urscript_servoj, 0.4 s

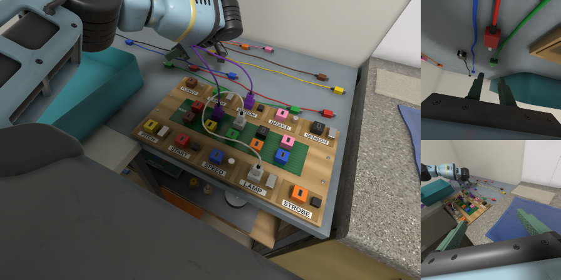R joints 95 111 -54 127 -30 41 -52, 413 -353 1101, 59 70 -40, 77 -64 1, 110. L joints 130 21 -128 58 75 -102 -51, 639 404 915, -9 81 -58, -99 -11 0, 31. Torso joints 368. Base. Head 28 55. Camera 192 34 1258, 51 27 -82, 47 -88 0
servoj([1.6500, 1.9348, -0.9484, 2.2097, -0.5222, 0.7167, -0.9086]) # right
rq_move(0) # right
servoj([2.2746, 0.3655, -2.2276, 1.0075, 1.3011, -1.7789, -0.8988]) # left
rq_move(184) # left
set_torso([0.368])
set_base([0.000, 0.000, 0.0000])
set_head([0.4890, 0.9609])

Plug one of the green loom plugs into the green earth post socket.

servoj([2.2283, 0.3743, -2.2290, 0.9777, 1.2824, -1.7462, -0.8928]) # left
rq_move(188) # left
set_base([0.000, 0.000, -0.0001])
